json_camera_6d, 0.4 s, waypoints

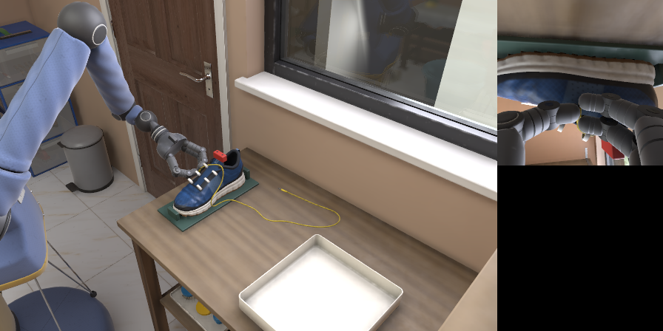R -167 22 1454, 72 67 -16, 63 -54 56, 0, tips 0 -12 158, 15 7 160, -15 9 160. Base. Camera 961, -2 -81 -59
{"arm": {"position": [-0.167, 0.022, 1.454], "rotation": [-0.292, 0.510, 0.809, 0.626, -0.537, 0.565], "gripper": 0.000, "thumb": [0.000, -0.012, 0.158], "index": [0.015, 0.007, 0.160], "middle": [-0.015, 0.009, 0.160]}, "base": [0.000, 0.000, 0.000]}

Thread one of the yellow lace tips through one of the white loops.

{"arm": {"position": [-0.176, 0.026, 1.455], "rotation": [-0.285, 0.518, 0.807, 0.625, -0.537, 0.566], "gripper": 0.000, "thumb": [0.000, -0.001, 0.151], "index": [0.015, 0.000, 0.156], "middle": [-0.015, 0.000, 0.155]}, "base": [0.000, 0.000, 0.000]}
